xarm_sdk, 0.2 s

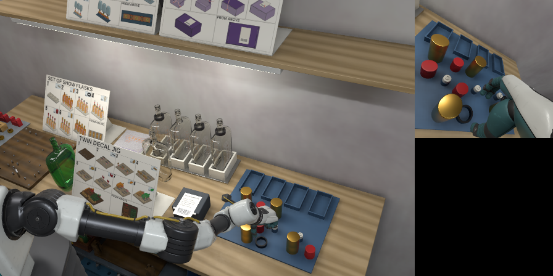R 254 -758 104, 0 0 -100, 65 -76 0, 57, tips 15 11 125, 24 83 125, 7 83 125, -10 40 66, -22 39 59. Base. Camera -659 -628 1328, 76 3 -65, -3 -100 -8
arm.set_servo_cartesian([253.9, -758.2, 103.8, -179.9, 0.1, 40.7])
arm.set_gripper_position(506)
arm.move_thumb(14.9, 10.7, 124.6)
arm.move_index(23.5, 82.6, 125.5)
arm.move_middle(6.7, 83.0, 125.5)
arm.move_ring(-9.8, 40.1, 66.0)
arm.move_little(-21.6, 39.3, 59.2)
base.move(0.0, 0.0, 0.0)

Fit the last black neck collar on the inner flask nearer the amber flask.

arm.set_servo_cartesian([254.6, -757.9, 81.3, -179.8, 0.1, 40.7])
arm.set_gripper_position(504)
arm.move_thumb(15.0, 10.1, 124.5)
arm.move_index(23.5, 82.5, 125.5)
arm.move_middle(6.7, 83.6, 125.6)
arm.move_ring(-9.8, 40.0, 66.0)
arm.move_little(-21.4, 39.3, 59.2)
base.move(0.1, -0.2, 0.0)
